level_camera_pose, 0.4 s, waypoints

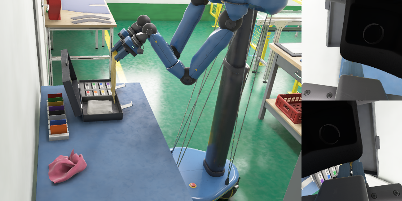R -140 754 1830, -67 70 -25, -69 -71 -16, 9. L -116 754 1731, -70 71 -8, 69 71 16, 2. Base. Camera 1102, 4 50 87, 100 -8 0
R465689707433570475431429484009 L471689683430571492569571516002 B500500500

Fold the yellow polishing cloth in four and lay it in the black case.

R465688707433570475432429484006 L471689682430571492569571516001
